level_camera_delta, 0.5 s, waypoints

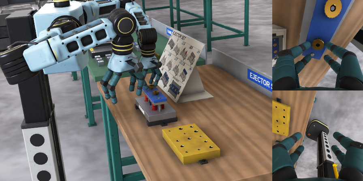R -72 404 1107, -8 99 12, -81 0 -58, 70, tips 19 -44 131, 19 43 131, -19 43 131, -19 -43 131. L 10 571 1668, -5 100 7, -84 0 -55, 31, tips 19 24 131, 19 -23 131, -19 -23 131, -19 23 131. Base. Camera 1521, -3 34 94, 100 8 0

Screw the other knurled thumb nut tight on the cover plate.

R500500500500500500501t500500500i500500500m500500500r500499500 L492500483501365500499t500500500i500501500m500501500r500500500 B500500500
